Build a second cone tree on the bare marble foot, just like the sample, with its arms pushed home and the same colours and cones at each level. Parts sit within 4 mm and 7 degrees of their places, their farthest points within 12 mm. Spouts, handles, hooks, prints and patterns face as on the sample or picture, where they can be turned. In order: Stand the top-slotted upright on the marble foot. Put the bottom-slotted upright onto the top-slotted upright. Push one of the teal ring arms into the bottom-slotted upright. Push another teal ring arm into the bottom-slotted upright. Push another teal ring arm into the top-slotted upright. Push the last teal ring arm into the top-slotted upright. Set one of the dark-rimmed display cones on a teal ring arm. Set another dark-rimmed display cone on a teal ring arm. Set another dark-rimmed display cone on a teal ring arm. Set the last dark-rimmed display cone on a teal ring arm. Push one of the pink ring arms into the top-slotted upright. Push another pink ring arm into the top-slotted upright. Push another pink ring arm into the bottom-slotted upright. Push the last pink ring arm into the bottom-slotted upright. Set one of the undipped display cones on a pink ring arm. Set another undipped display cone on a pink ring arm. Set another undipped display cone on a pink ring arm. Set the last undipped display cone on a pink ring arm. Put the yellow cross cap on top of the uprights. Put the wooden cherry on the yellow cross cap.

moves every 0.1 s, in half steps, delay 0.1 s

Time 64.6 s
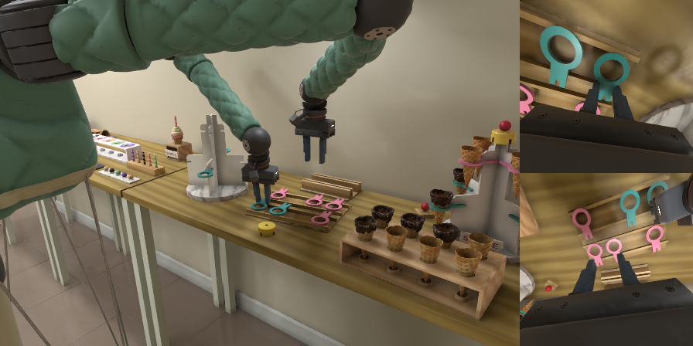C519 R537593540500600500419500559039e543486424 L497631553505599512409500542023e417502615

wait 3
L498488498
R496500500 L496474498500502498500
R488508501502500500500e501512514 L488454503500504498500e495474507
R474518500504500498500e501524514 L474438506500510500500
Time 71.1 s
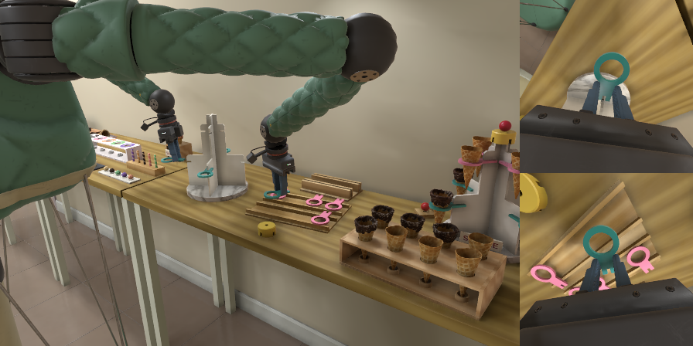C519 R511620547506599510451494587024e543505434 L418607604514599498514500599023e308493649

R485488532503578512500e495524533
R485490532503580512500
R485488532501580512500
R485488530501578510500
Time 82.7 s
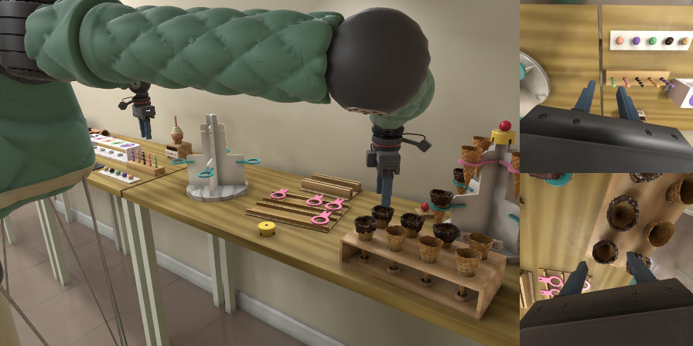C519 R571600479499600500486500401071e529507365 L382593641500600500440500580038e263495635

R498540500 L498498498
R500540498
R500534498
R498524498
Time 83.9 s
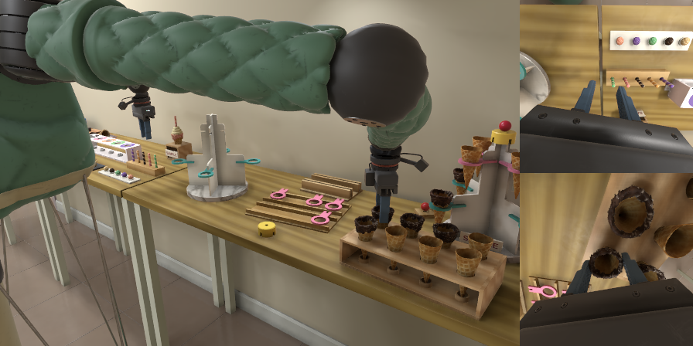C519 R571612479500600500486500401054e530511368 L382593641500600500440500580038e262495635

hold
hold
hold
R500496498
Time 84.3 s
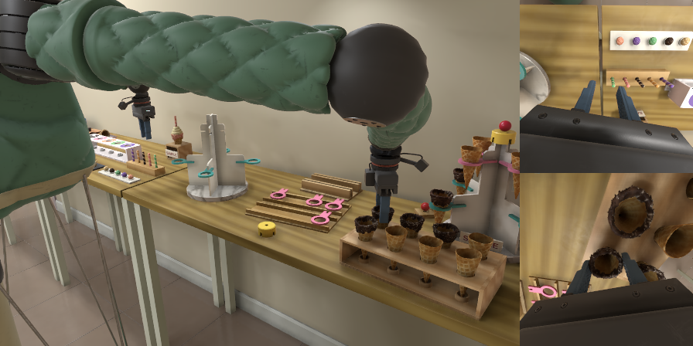C519 R571612479500600500486500401054e530511368 L382593641500600500440500580038e262495635

hold
hold
hold
R498488498
R498476498
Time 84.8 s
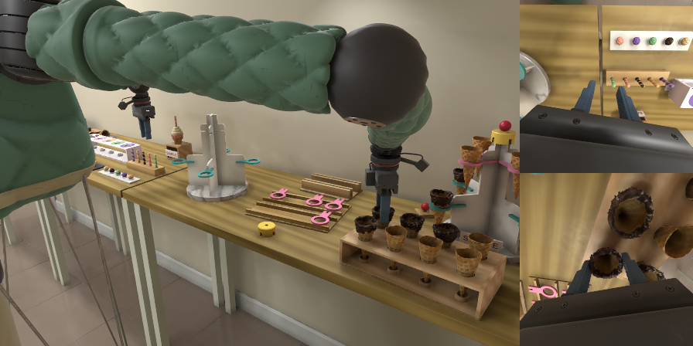C519 R572612479500600500486500401054e530511368 L382593641500600500440500580038e262495635

R498454498
R498436500
R493424507e505480506
R484424518500496502500e507478509
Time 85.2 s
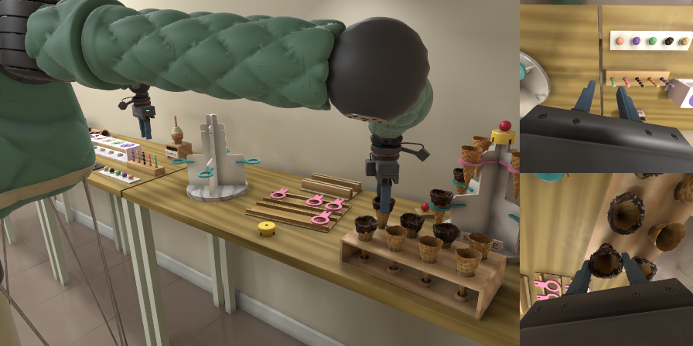C519 R572603479500600500486500401054e529509366 L382593641500600500440500580038e262495634

R468434541500492500500e515486529
R452448565500488500500e523496548
R438464586500486500500e531502571
R429474597500484500500e534502583
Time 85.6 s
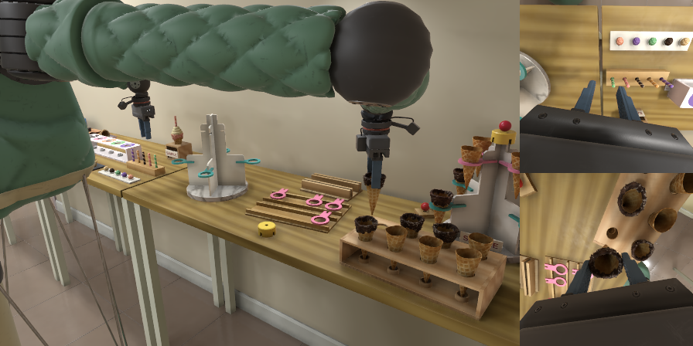C519 R565590487500600500492500400054e531505369 L382593641500600500440500580038e262495635

R422476606500482500500
R422478604500482500500
R422476604500482502500
R423478602502482502500
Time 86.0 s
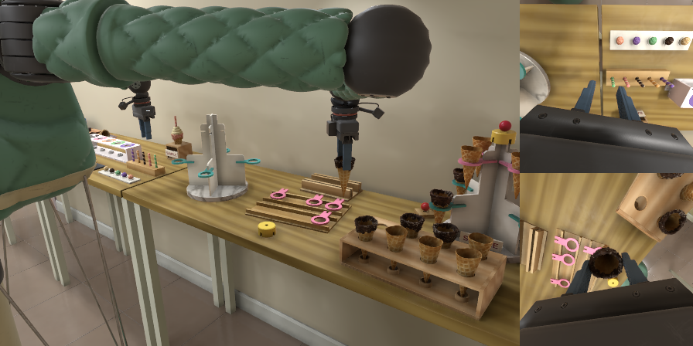C519 R550585509500600499504499400054e537505385 L382593641500600500440500580038e262496634

R423478602502482500500e524500608
R423478602500482500500 Le517494508
R425476602500482500500
R426476604502482500500
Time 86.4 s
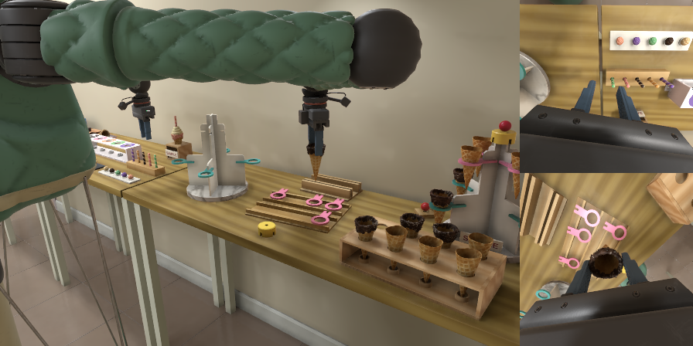C519 R534581531500600499517499401054e542505406 L382593641500600500440500580038e262496634

R424482604502480500500
R425478602500482500500
R425484600500482500500
R423490602502482500500
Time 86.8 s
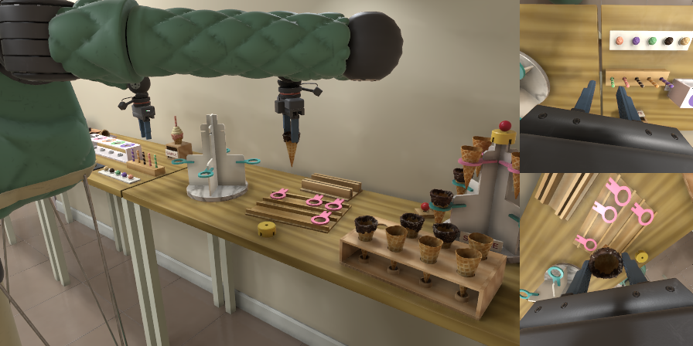C519 R518577553500600499530499405054e543505430 L382593641500600500440500580038e262495634

R425502602502482500500e482510626
R425512600502482500500e474512631
R427520597500482500500e470520623
R432522591502484500500e465520618
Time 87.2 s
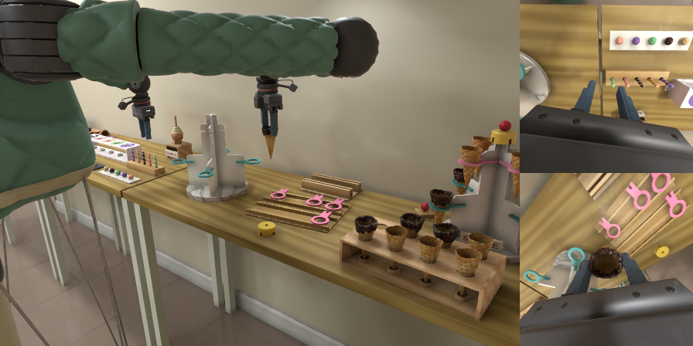C519 R502578575500600500543500410054e540506455 L382593641500600500440500580038e262495634

R445518572502486500500e467520596
R459512552502490500500e473520571
R475506529e480514548
R489502511500498500500
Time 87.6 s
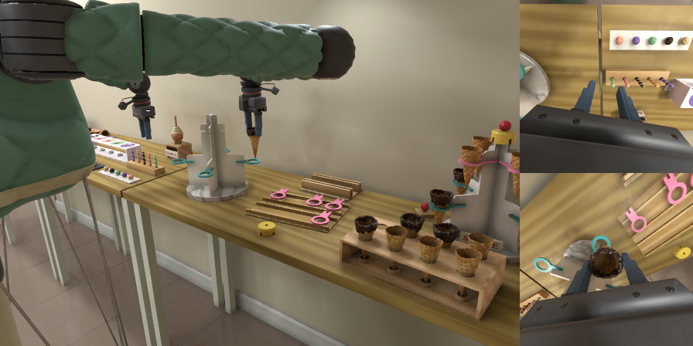C519 R490582592500600500552500414054e534509473 L382593642500600500440500580038e262495634

hold
R500498498
hold
hold
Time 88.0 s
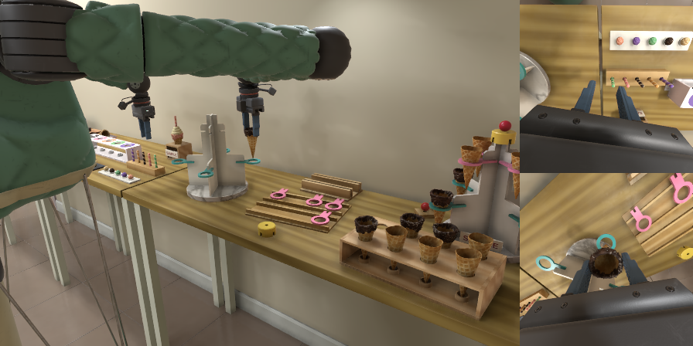C519 R489583594500600500552500415054e533510476 L382593641500600500440500580038e262495634

hold
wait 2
R501496494
hold
hold
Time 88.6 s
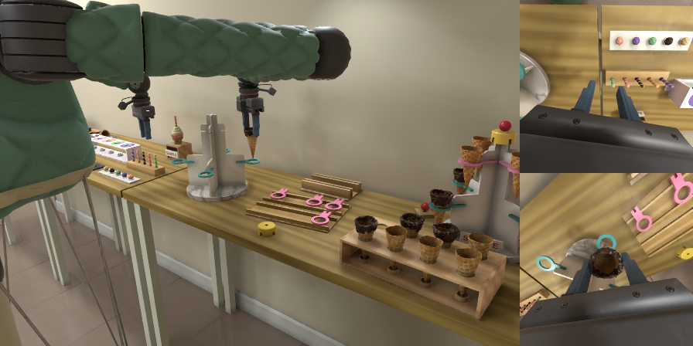C519 R489583594500600500552499415054e533510476 L382593641500600500440500580038e262495634

hold
hold
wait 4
R500504496
R498516496
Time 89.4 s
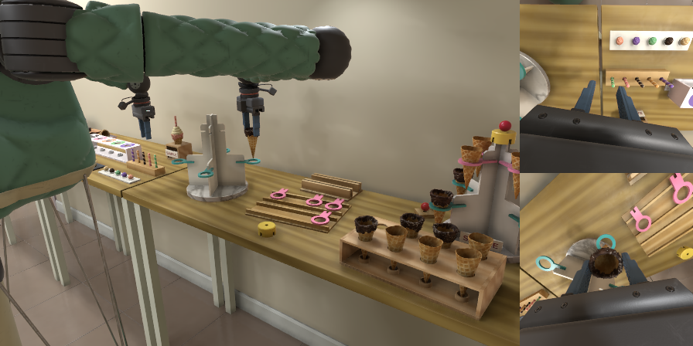C519 R489583594500600500552500415054e533510476 L382593641500600500440500580038e262495634

R498532496500500502500
R498544496
R500554496
R498558496
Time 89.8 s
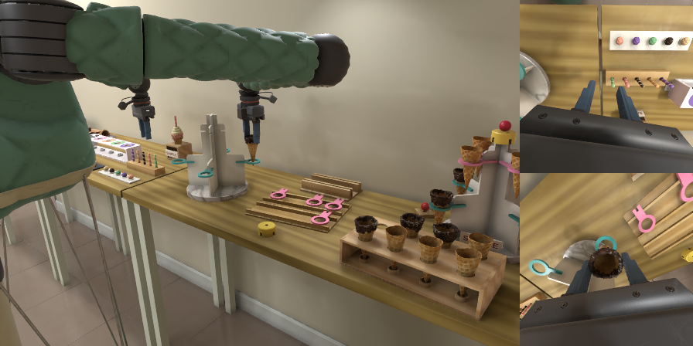C519 R489591594499600499552500415054e532513476 L382593641500600500440500580038e262495634

R498552496
R498540498500500500500
R500530496
R500520496
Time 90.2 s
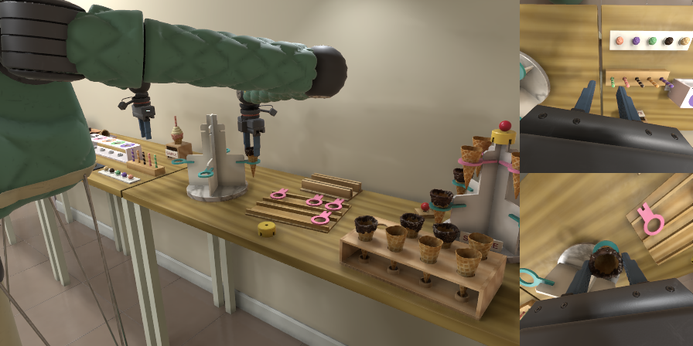C519 R488602594499600499552500415054e531520477 L382593641500600500440500580038e262495634

R502508496
R500504498500500500516
hold
hold
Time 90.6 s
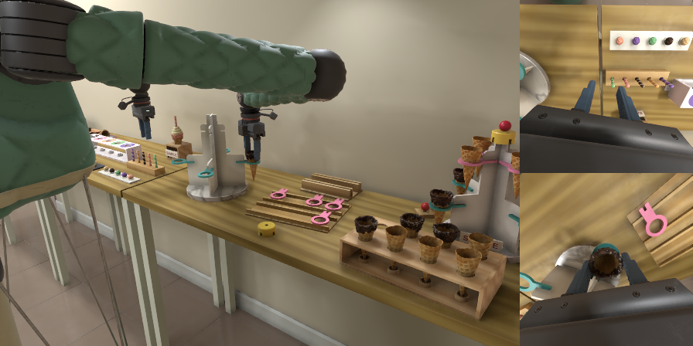C519 R489604594499600499552500415054e531521477 L382593641500600500440500580038e262495634

hold
hold
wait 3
R500488496
R500476496
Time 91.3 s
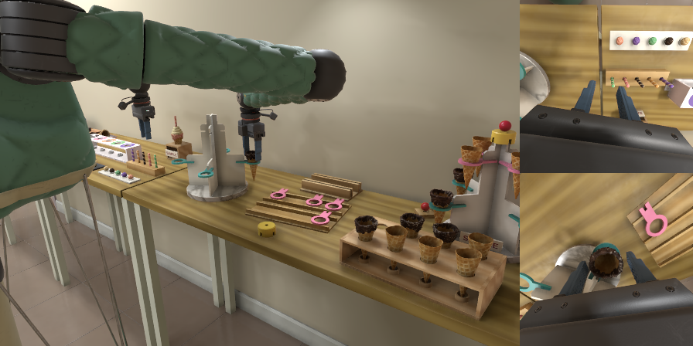C519 R488604594499600499552500415070e530521477 L382593641500600500440500580038e262495634

R501458494500498500500
R505446487
R515444470500494500500
R525454447500488500500e518474462
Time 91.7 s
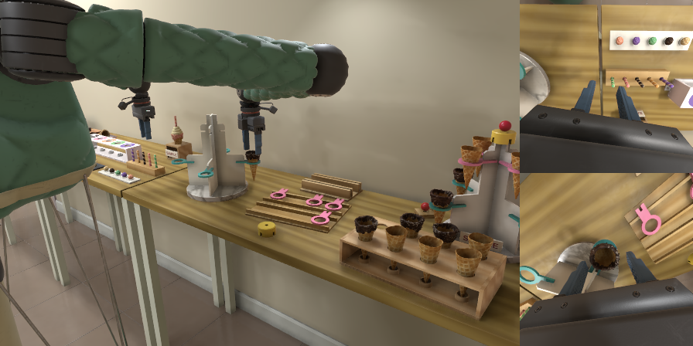C519 R489597593499600499553499415070e532518475 L382593641500600500440500580038e262495634

R541472422500482500500e526480433
R551488403500478500500e528490413
R556504390500476502500e525496405
R559506384500474502500
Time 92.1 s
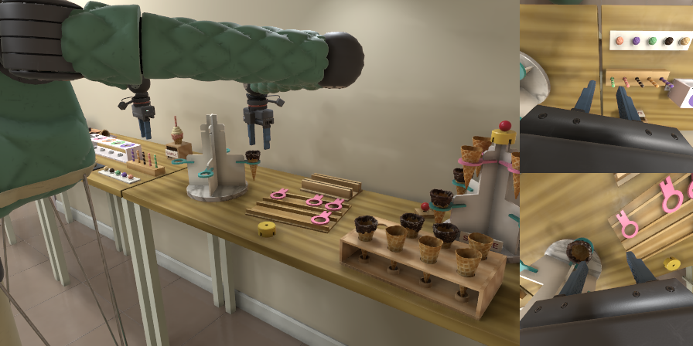C519 R497591578500600499563500422070e538513460 L382593641500600500440500580038e262495634

R559506386500474500500
R558506388500474500500
R557506386500474500500
R557506384500474500500e504488391
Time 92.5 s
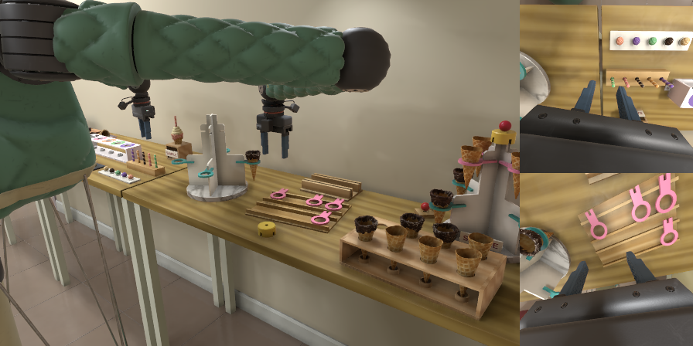C519 R509593555499600500576500435070e542511435 L382593641500600500440500580038e262495634

R557506386500474500500
R559504386500474500500
R560504388500476500500
R561506386500476500500
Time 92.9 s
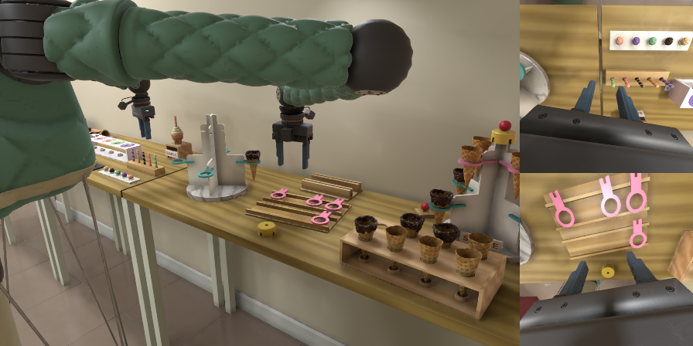C519 R522594531499600500587500451070e542509410 L382593641500600500440500580038e262495634

R557506386500474500500e479492404
R559506386500474500500e475488406
R559506386500474500500e473486410 Le513500511
R559508384498474500500
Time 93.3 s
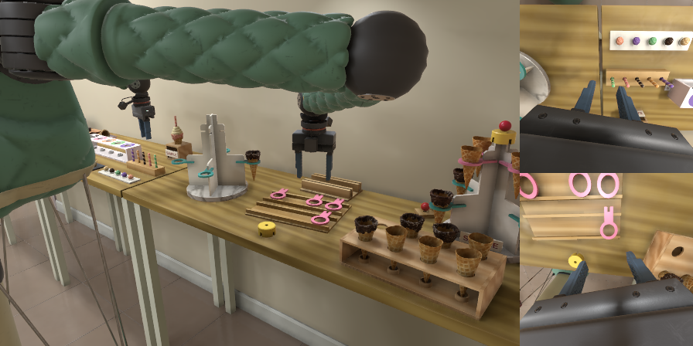C519 R534596508500600500595500468070e537506386 L382593641500600500440500580038e262494635

R559506386500474500500
R558504390500474500500
R556506390500476500500
R552506397500478500500
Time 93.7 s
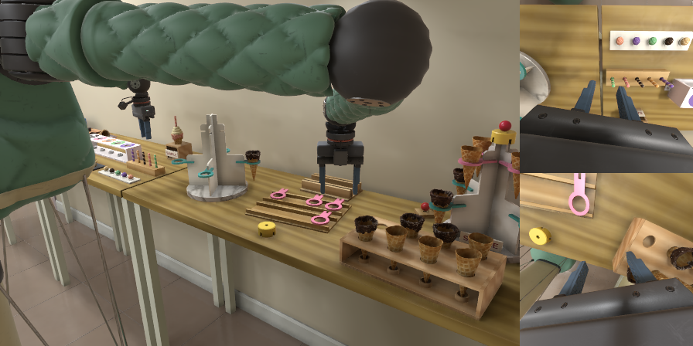C519 R547598484499600500599501487070e529505365 L382593641500600500440500580038e262495634

R542504416500480500500
R532502437500484500500
R519498466
R508498483500498498500
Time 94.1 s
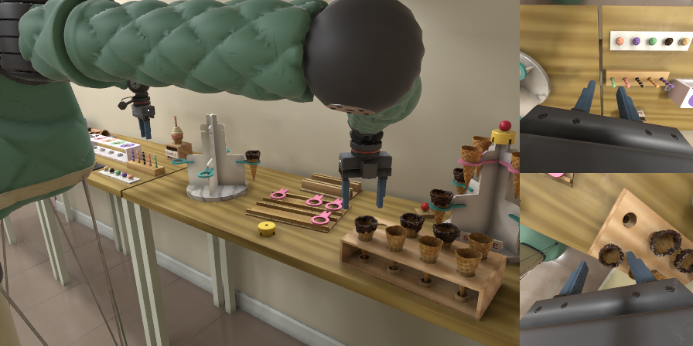C519 R557599466499600500600501502070e521504351 L382593641500600500440500580038e263495635

R500498496500498498500
R498498498
hold
R498496498
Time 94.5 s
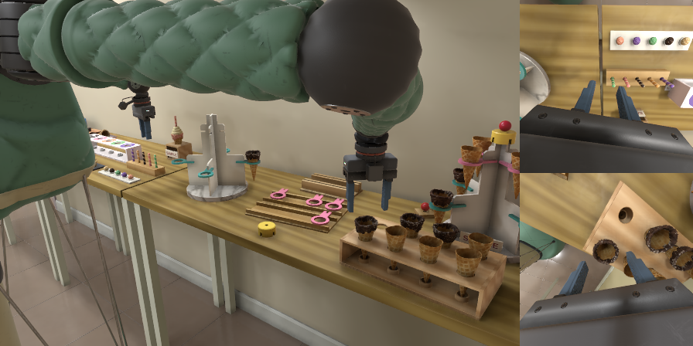C519 R558599464500600500600500503070e520504350 L382593641500600500440500580038e263495635

hold
hold
R498496500
R496496502
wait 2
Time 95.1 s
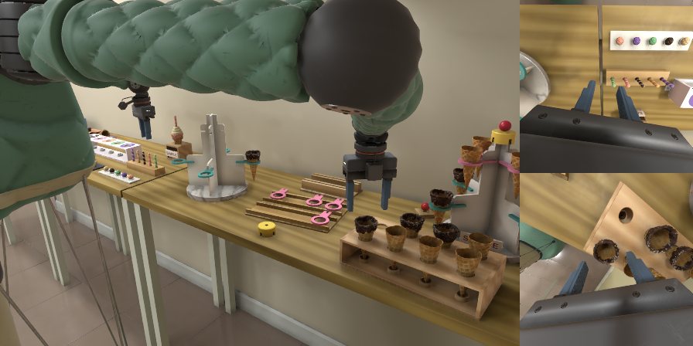C519 R558599464500600500600500503070e520504350 L382593641500600500440500580038e263495635

hold
R498506498e512498519
R498516498
R498528500
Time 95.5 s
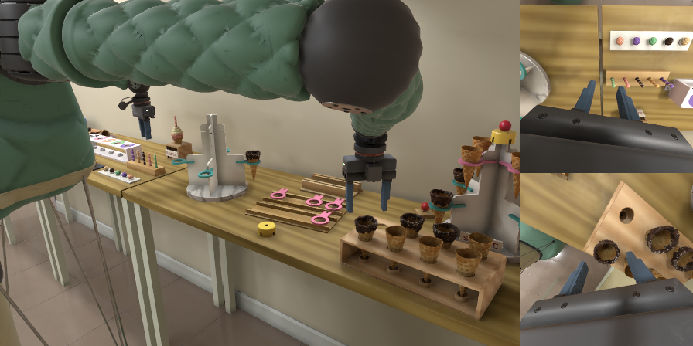C519 R558600464500600500600500503070e521503350 L382593641500600500440500580038e263495635

R498540500
R498542500
R498536498
R498524498
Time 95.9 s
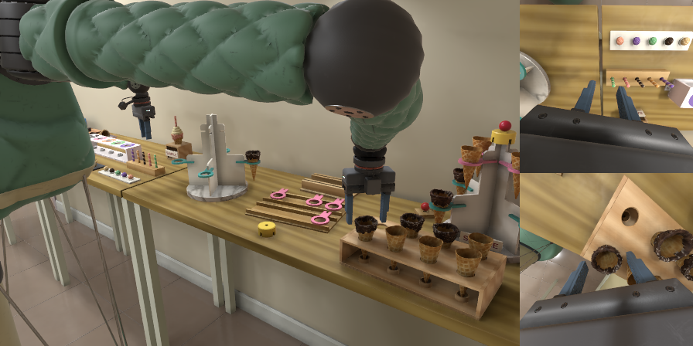C519 R558609465500600500600500503070e522505353 L382593641500600500440500580038e263495635

R498514498
R498504500500500500500
hold
hold
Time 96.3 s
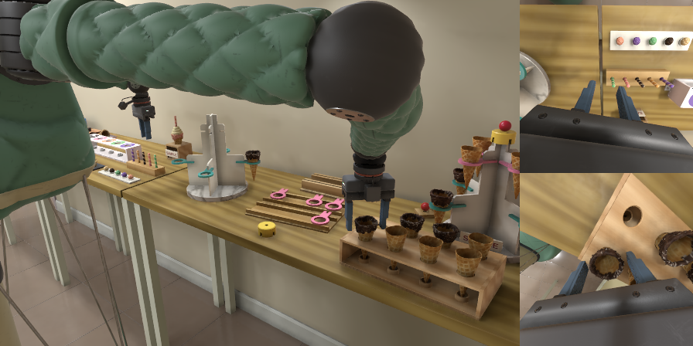C519 R558612465499600500600501503070e523506354 L382593641500600500440500580038e263495635

R498496498500500500481
hold
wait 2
R500498500
hold
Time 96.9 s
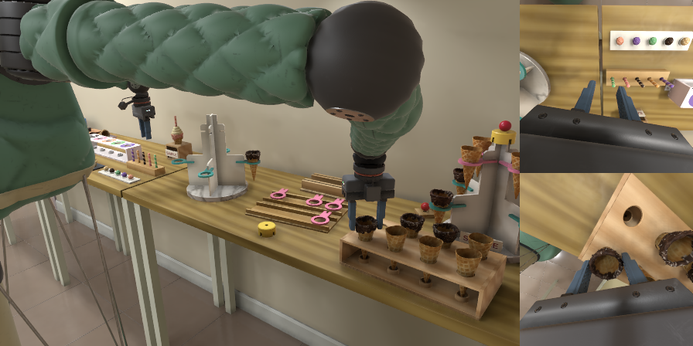C519 R558612465499600500600501503054e523506354 L382593641500600500440500580038e263495635

hold
R498498498
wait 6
R498490498
R498476498
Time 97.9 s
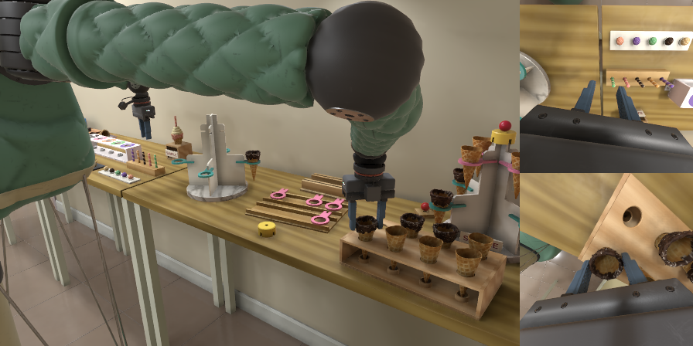C519 R558612465499600500600501503054e523506354 L382593641500600500440500580038e263495635

R498452498
R496434500
R489422507
R478422518500498500500
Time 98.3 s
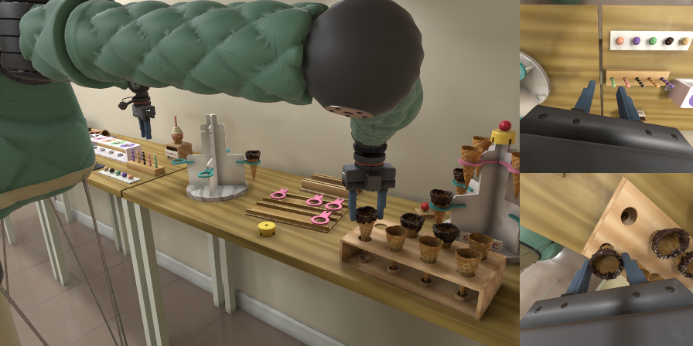C519 R558604465499600500600501503054e521504351 L382593641500600500440500580038e263495635

R455436538500494500500e514490521
R435450558500490500500e526490540
R417466576500488500500e536496559
R406474585500486500500e541502570
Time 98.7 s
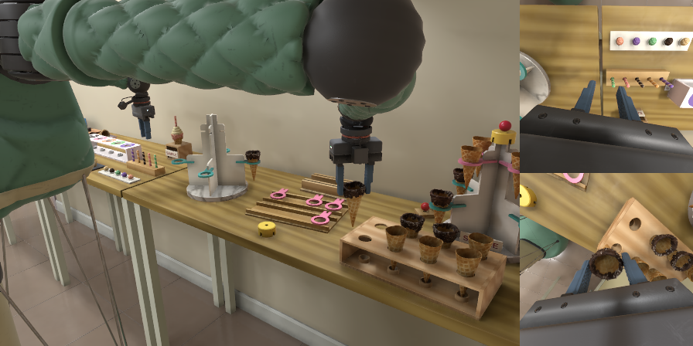C519 R549590472500600500600500507054e522501353 L382593641500600500440500580038e263495635

R398478590500486502500e544506580
R400478588500486502500e545504590
R398478590500486500500e546506602
R398478590500486500500e545506610
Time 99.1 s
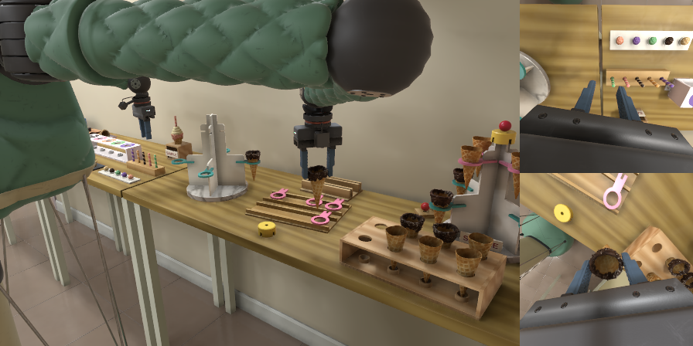C519 R529586491499600500599501517054e530502367 L382593641500600500440500580038e263495635

R400478588500486500500e541504617
R402478588500486500500e538504623
R400478590502486502500e532504630
R400478590502486502500e527502636
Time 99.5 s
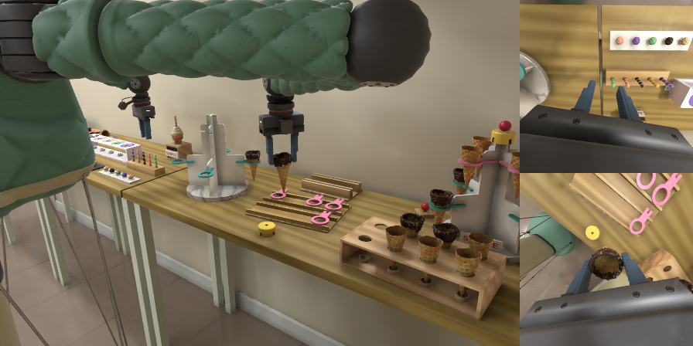C519 R508581510500600499596500527054e538502390 L382593641500600500440500580038e263495635

R402476588502488500500e521502637
R402478586500488500500e514504643
R400484586500486502500e506506648
R404492586502486502500e496506647
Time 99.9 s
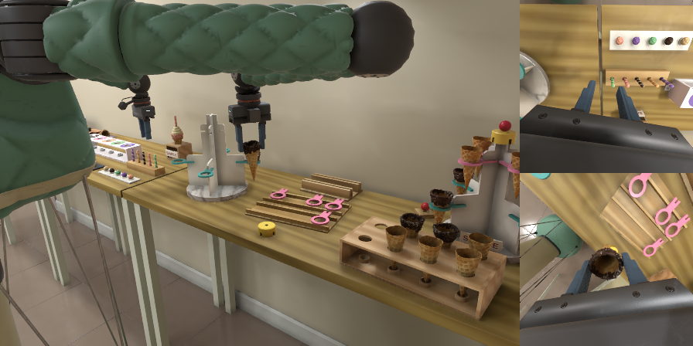C519 R487577529500600499593500536054e543502418 L382593641500600500440500580038e262495634

R402504588502486500500
R402512586502486500500
R405520581500486500500
R413522577500488500500e468522632
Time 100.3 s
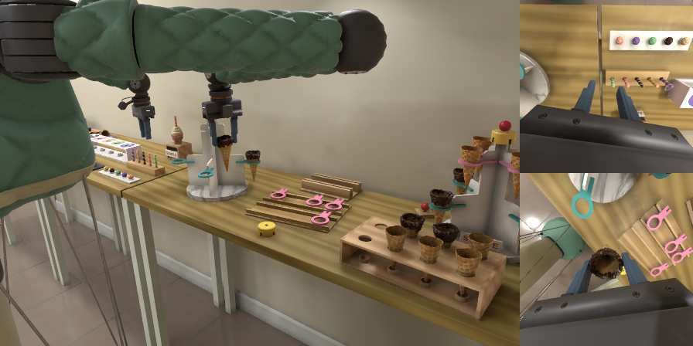C519 R466578548500600499589500545054e541504448 L382593641500600500440500580038e263495635

R426518563502490502500
R446512545502492502500
R470506525
R485502509
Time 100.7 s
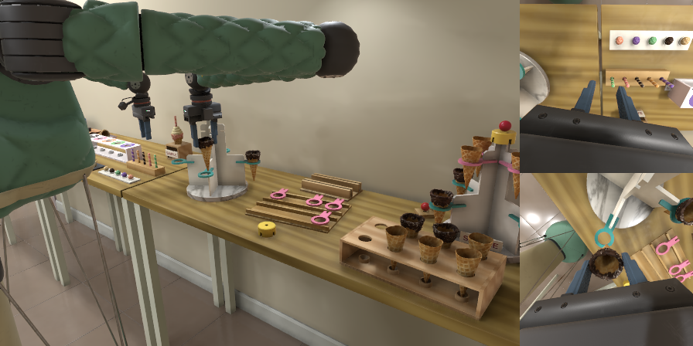C519 R451582562499600499585501552054e535508470 L382594642500600500440500580038e263495635

hold
hold
hold
hold
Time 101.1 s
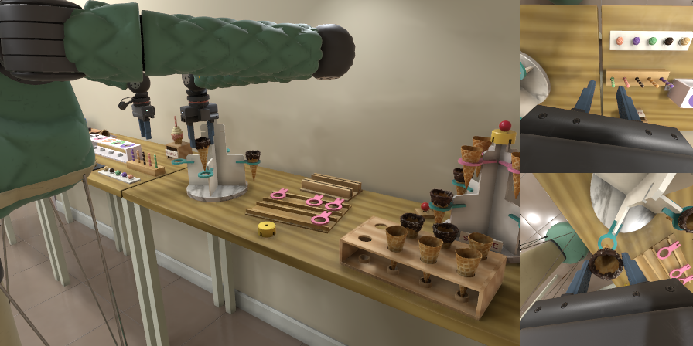C519 R449583564499600500585501553054e534509472 L382593641500600500440500580038e263495635

hold
hold
hold
hold
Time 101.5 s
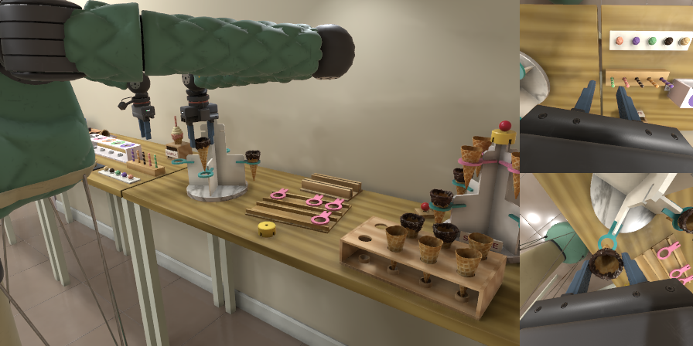C519 R449583564499600500585501553054e534509473 L381593641500600500440500580038e262495634

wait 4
R502496496
hold
hold
hold
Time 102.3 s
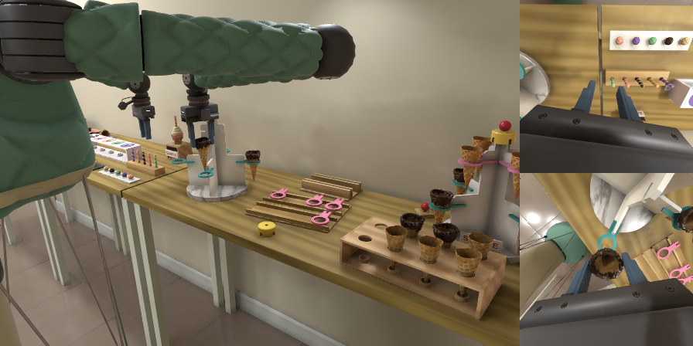C519 R449583564499600500585501553054e534509472 L382593641500600500440500580038e262495635

R500506496
R500516496
R502532496
R502544496500500498500
R502554496
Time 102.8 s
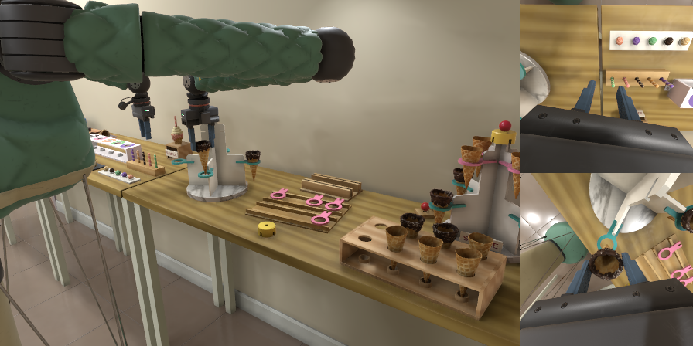C519 R449587564499600500585501553054e534511472 L382593641500600500440500580038e262495635

R502558498
R500554496e493532507
R500542496e493522509
R500530498
